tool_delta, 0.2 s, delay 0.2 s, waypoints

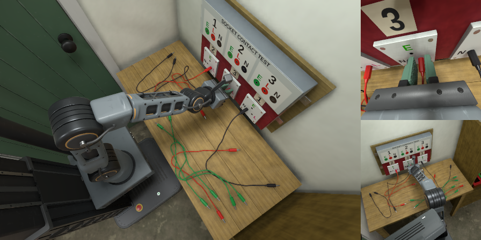R 138 621 361, 74 49 46, 53 0 -85, 19. Base. Camera 1541, -7 93 36, 100 7 0

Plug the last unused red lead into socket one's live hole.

R502500494500501501500
